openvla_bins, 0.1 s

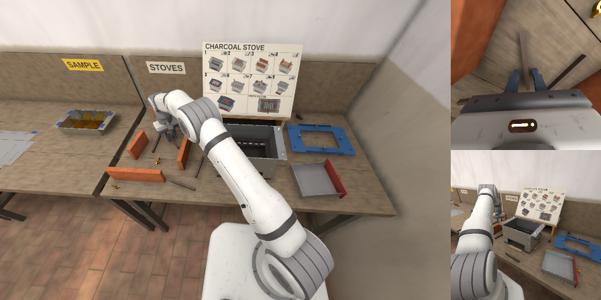R -282 -64 892, 0 63 78, -81 46 -37, 28. Base. Camera 674, 0 -62 -78

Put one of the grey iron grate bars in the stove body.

128 128 128 128 128 128 1 128 128 128
